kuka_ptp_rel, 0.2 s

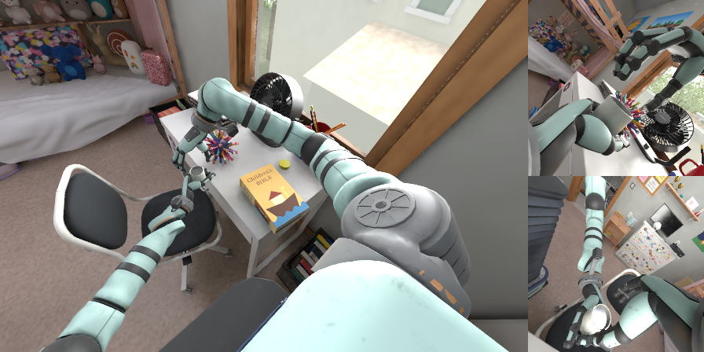R joints 52 47 -28 92 120 -100 -13, 514 -172 901, -4 -1 -100, 11 99 -1, 60, tips 13 3 105, 18 76 105, 3 75 105. L joints 47 1 -53 55 5 16 112, 509 -209 832, -11 -99 6, -99 11 5, 0, tips 14 -30 105, 19 -40 95, 5 -30 86. Torso joints 220. Camera 134 -53 1335, 41 -46 -79, -65 -75 10

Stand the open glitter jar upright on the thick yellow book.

R: PTP_REL {A1 -2.02, A2 -2.26, A3 -0.23, A4 -1.67, A5 -3.10, A6 1.51, A7 -3.21}
R: GRIP(61.0)
L: PTP_REL {A1 -0.05, A2 0.06, A3 0.01, A4 0.07, A5 0.00, A6 0.01, A7 0.00}
L: GRIP(0.2)
